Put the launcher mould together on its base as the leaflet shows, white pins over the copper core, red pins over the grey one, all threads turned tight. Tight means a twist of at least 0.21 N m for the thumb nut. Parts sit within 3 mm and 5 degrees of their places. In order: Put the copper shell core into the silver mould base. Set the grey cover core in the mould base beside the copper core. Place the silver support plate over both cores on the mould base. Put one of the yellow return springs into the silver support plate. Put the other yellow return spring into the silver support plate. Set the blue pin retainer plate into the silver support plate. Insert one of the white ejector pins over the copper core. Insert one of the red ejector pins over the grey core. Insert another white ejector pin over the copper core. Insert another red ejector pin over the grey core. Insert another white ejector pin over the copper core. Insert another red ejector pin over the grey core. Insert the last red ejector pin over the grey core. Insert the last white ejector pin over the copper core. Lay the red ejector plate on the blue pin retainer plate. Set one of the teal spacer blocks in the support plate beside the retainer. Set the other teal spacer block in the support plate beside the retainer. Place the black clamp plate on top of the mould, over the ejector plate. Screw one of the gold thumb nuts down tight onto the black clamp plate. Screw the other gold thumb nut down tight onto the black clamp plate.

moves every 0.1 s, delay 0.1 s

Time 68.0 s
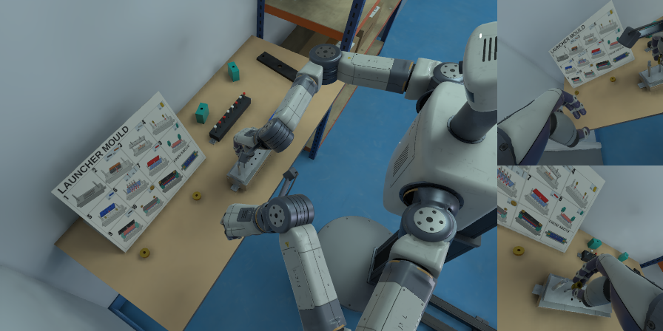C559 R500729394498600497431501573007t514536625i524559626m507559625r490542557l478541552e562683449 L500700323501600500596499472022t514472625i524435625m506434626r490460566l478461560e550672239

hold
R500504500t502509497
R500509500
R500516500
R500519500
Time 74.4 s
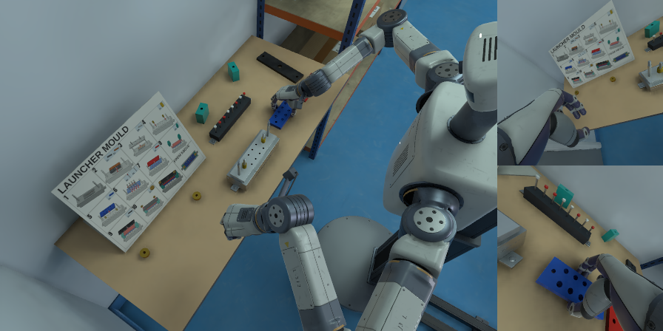C559 R537757465500600500415500552056t515511624i524582625m506582625r490540566l479539559e626686497 L500700323501600500596499472022t514472625i524435625m506434626r490460566l478461560e550672239

Rt502526496i499488499m500489498l501500497
Ri499488499r500500497
Rt501526495i499485498m500486497r500500497l501501498
Rl501500498
Rr500500497l500500498
Rr500500497l500500498
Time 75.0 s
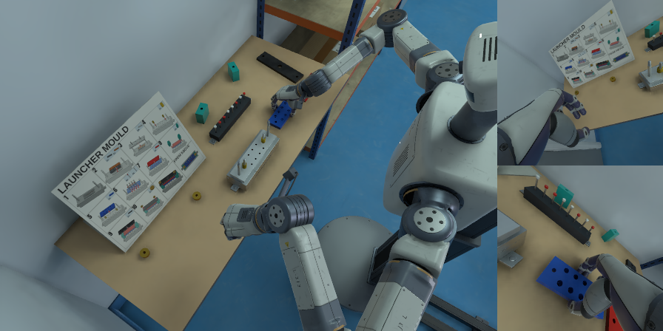C559 R537757465500600500415500552052t515514624i524581625m506581625r490540561l479540555e626686497 L500700323501600500596499472022t514472625i524435625m506434626r490460566l478461560e550672239

R500499500
R500493500r500501498l500501498
R500485500
R500468500
R500454499r499501499l500501499
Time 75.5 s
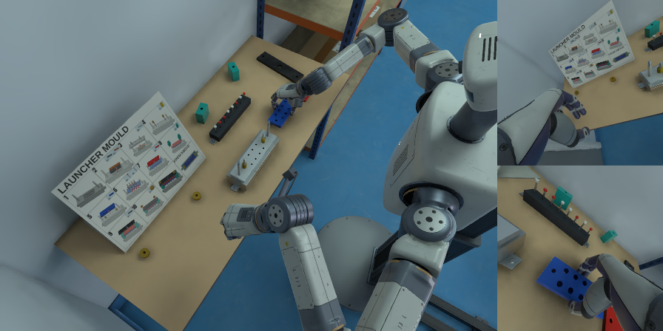C559 R537751465500600499415501552052t515513624i524581625m506581625r491541558l479541552e627684497 L500700323501600500596499472022t514472625i524435625m506434626r490460566l478461560e550672239

R499444498e502479503
R497443494e496477502
R492445485r500501499
R486450474
R480462463
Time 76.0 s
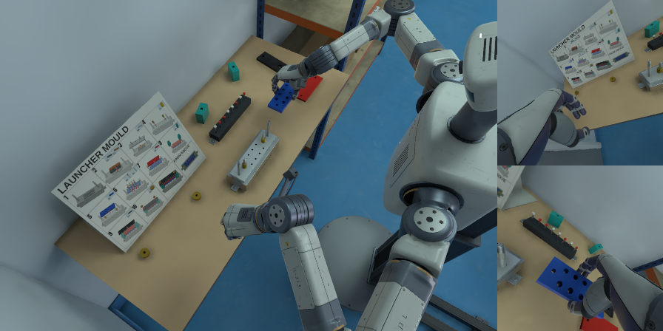C559 R536727461500600500415500552052t514513624i524581625m506581625r490542557l478541551e626676498 L500700323501600500596499472022t514472625i524435625m506434626r490460566l478461560e550672239

R476473456
R474481451e445494482
R473484449e443492477 Le500500500
R473485449e444492472
R474486449e448494470
